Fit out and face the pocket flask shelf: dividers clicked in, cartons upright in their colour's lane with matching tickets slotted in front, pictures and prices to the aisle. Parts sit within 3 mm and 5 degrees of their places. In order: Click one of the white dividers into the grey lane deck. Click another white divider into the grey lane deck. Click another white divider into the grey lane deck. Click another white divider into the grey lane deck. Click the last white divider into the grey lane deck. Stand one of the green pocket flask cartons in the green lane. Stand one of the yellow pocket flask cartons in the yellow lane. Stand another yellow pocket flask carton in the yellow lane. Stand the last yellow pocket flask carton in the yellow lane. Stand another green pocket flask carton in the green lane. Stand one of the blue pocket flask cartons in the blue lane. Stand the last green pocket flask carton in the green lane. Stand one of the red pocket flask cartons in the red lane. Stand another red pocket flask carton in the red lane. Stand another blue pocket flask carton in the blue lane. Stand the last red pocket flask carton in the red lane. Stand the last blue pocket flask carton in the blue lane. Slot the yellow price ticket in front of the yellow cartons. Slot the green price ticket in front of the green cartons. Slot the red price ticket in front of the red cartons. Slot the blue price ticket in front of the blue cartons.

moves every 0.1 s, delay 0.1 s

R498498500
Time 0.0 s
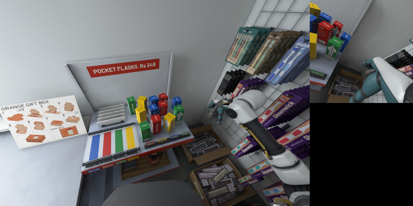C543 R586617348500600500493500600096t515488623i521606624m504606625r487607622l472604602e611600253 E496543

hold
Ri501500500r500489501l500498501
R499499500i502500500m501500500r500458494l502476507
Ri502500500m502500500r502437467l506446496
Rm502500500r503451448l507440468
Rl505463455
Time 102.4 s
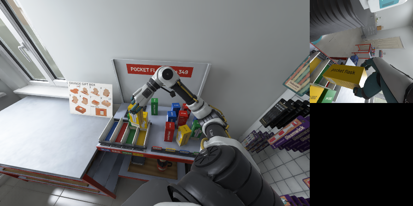C541 R474597347439577521468500405051t515512624i524579625m507578625r490542556l478542551e566595322 E460540

R504544484500489500500
R501534493
R500523498
R500512499500500499500
R500504499
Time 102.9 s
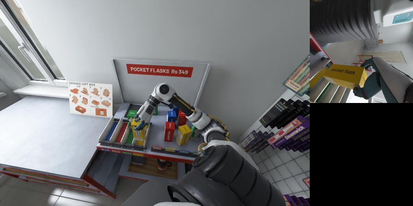C541 R476617339436576509486500401051t515512624i524579625m507578625r490542556l478542551e567604315 E460540

hold
hold
R499498499
hold
R498498499
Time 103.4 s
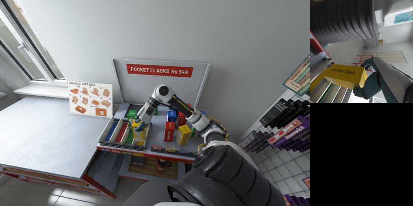C541 R476619339437577509486500401051t515512624i524579625m507578625r490542556l478542551e567605315 E460540

R498498500
hold
hold
hold
R499505498
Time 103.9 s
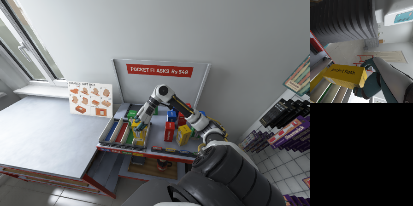C541 R476619339437577509486500401051t515512624i524579625m507578625r490542556l478542551e566606315 E460540

R498512498
R498519497
R498522498
R499522498
R499519499
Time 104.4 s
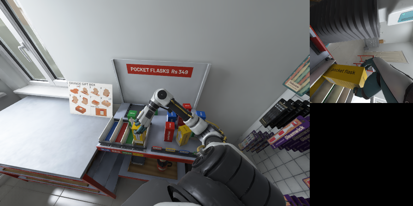C541 R476626339436577509486500401051t515512624i524579625m507578625r490542556l478542551e564610312 E460540

R500515499
R500512499
R500507499
R499503499t500509499i499496500m500495499r500501500
R499501499t500503500i500499500m500498500r500501500
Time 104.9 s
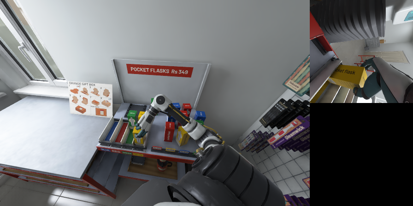C541 R476634339436577509486500401051t515512624i524579625m507578625r490542556l478542551e563614308 E460540

Rt500499500i500501500m500501500r500499500
Rt500497500i500503500m500503500r500499500
Ri500504500m500503500
hold
Rt501500500m500502500r500500502l500499501
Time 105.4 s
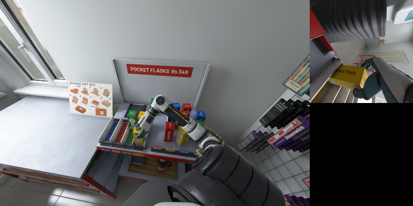C541 R476635339437577509486500401058t515509624i524582625m507581625r490542556l478542551e563614308 E460540

Rr500500504l500498504
Rt500501500r500499503l501497504
Rr500499506l501499505
hold
Rr500499504l500500503
R499494499r500500502
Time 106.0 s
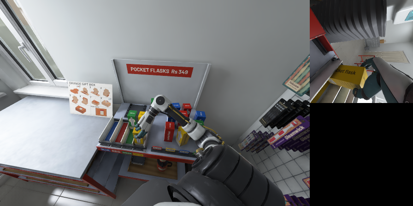C541 R476635339437577509486500401058t515510624i524583625m507583625r490541563l479540557e563614308 E460540

R499487499500501500500
R499477499500507499500l500500501
R499469498499517496500
R498470496498526494500t500494500i500506500m499507500r500500501
R497480495497532494500l501500501
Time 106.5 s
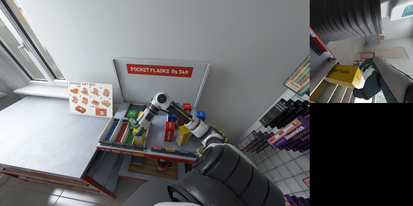C541 R476627339440578515476500403058t515510624i524583625m507583625r490541565l478539559e568609310 E460540

R497490496496534494500i500505500m500505500
R497496498495536494500
R499498503494536495500
R502498508494536496500
R508498514493537496500
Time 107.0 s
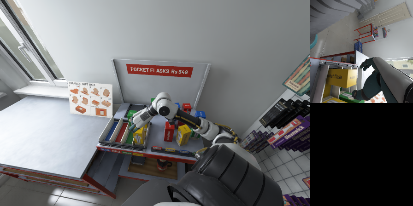C541 R476623340465586538426499433070t515504624i524589625m507589625r490540566l479539560e576606307 E460540

R512499518493537496500
R515499522493536497500
R517498526493536498500
R519499529492536499500
R522499531492536500500
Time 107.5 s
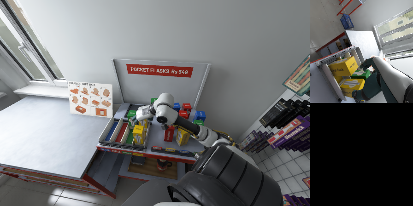C541 R484622350495592539401499489070t515504624i524589625m507589625r490540566l479539560e574612303 E460540

R524499533493535501500
R526498535493535502500
R526499536493535502500
R527499536494533503500
R525499533495530503500
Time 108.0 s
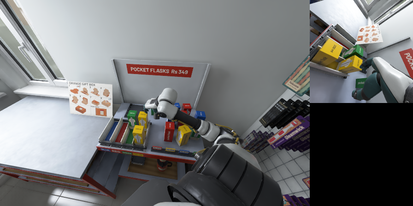C541 R498623366512597523413499549070t515504624i524589625m507589625r490540566l479539560e577606307 E460540

R522498529497524503500
R516499521498518503500
R510498514499512502500
R505499507499507500500
hold
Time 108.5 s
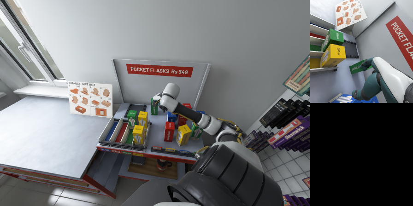C541 R508623379513598511438499579070t515504624i524589625m507589625r490540566l479539560e579600310 E460540

hold
hold
B499500499
B494505490
R499498499 B485514474
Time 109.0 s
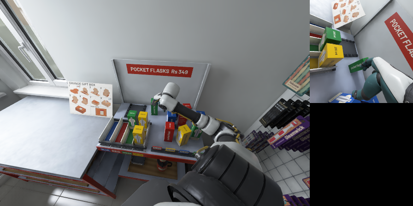C541 R509623380514598510440500580070t515504624i524589625m507589625r490540566l479539560e577602310 E460540

B476523457
B470530444
B467533439
B468532441
B473527449
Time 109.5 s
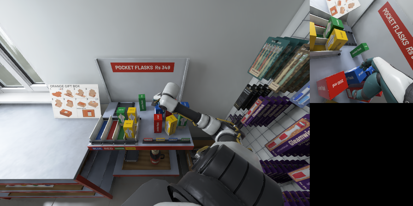C541 R508622378514598511440500580070t515504624i524589625m507589625r490540566l479539560e577601309 E460540

B481519463
B491509481
hold
hold
hold
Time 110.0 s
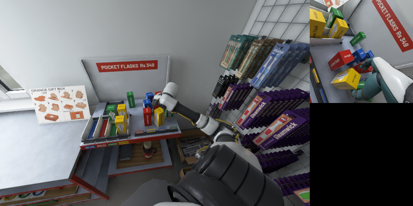C541 R509623381514598511440500580070t515504624i524589625m507589625r490540566l479539560e577602312 E460540

hold
hold
hold
hold
hold
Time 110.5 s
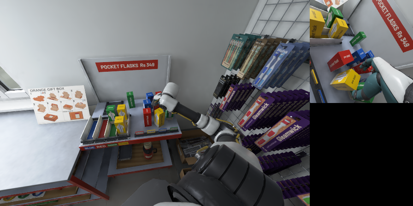C541 R509623380514598511440500580070t515504624i524589625m507589625r490540566l479539560e577602310 E460540

R498507502
R498514502
R498519501
R498519499t500506500i500495500m500495500
R499517499
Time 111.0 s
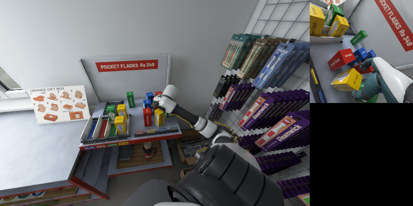C541 R508628380514598510440500580070t515504624i524589625m507589625r490540566l479539560e575606307 E460540

R499514499t500506500i500495500m500495500
R499509499t500505500i500495500m500495500
R499506499t500505500i500495500m500495500
Rt500499500i500495500m500495500
Ri500495500m500495500
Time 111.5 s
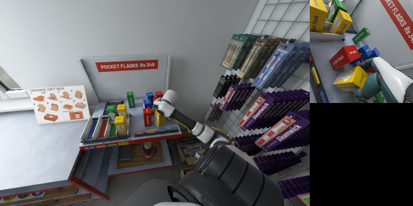C541 R508634380514598510440500580054t515512624i524581625m507581625r490540566l479539560e573611304 E460540

Ri500495500m499500500
R499499500t500504500i500499500m500499500
Rt501510500i500499500m500497500r500500498l500500498
Rt501515499i500497499m500495499r500500497
Rt501513499i499496499l501500497
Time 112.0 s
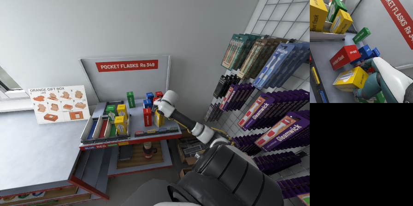C541 R508635380514598510440500580053t515510624i524578626m506579626r490540566l479539559e572611304 E460540

R499495500t500513499i499493499m500493498r500500497
R499487499r500500497l501500497
R498470499r500500497
R498452499r500500497l500500498
R498437499r500500497l500500498
